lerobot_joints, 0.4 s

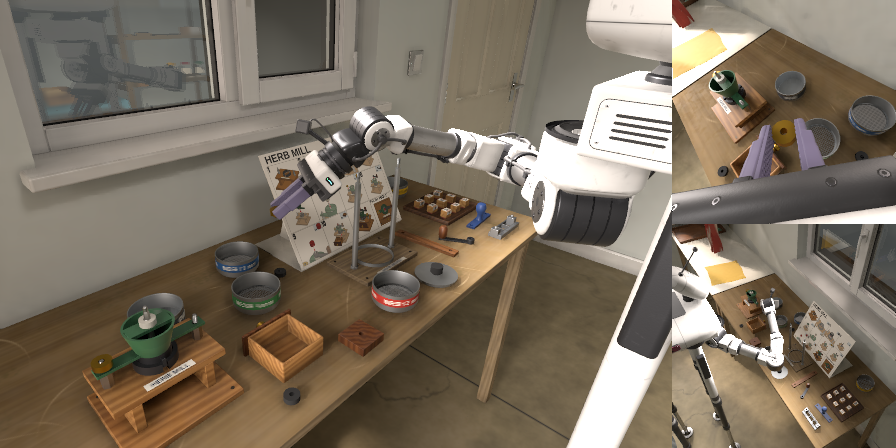R joints 59 81 -77 132 -102 56 18, 688 177 252, 42 65 -63, 84 -54 -1, 26. Torso joints 646. Base. Camera 108 648 590, 61 -66 -45, -73 -69 2
{"j1.pos": 58.9, "j2.pos": 81.0, "j3.pos": -77.5, "j4.pos": 131.7, "j5.pos": -102.0, "j6.pos": 56.3, "j7.pos": 17.6, "grip.pos": 24, "t1.pos": 646.5, "forward.pos": 0.0, "left.pos": 0.0, "turn_left.pos": 0.0}

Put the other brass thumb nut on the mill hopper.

{"j1.pos": 46.5, "j2.pos": 76.8, "j3.pos": -84.6, "j4.pos": 132.2, "j5.pos": -121.0, "j6.pos": 55.3, "j7.pos": 31.3, "grip.pos": 0, "t1.pos": 646.5, "forward.pos": 0.0, "left.pos": -0.2, "turn_left.pos": 0.0}
